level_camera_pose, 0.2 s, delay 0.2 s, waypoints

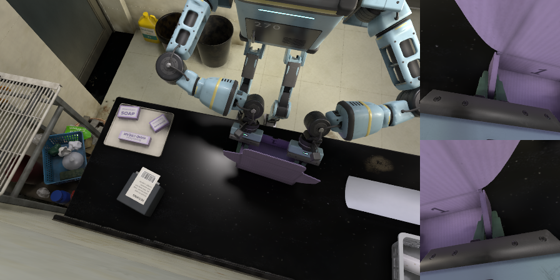R 66 913 307, -21 78 -59, -94 1 34, 9. L 263 912 232, -22 76 -61, -94 0 34, 10. Base. Camera 941, -5 92 38, 100 5 0
R516728327479578441406501534009 L566728308478576439406500534010 B500500500

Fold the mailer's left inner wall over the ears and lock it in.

R515730327479577439406501534006 L567733307479577439406501535013
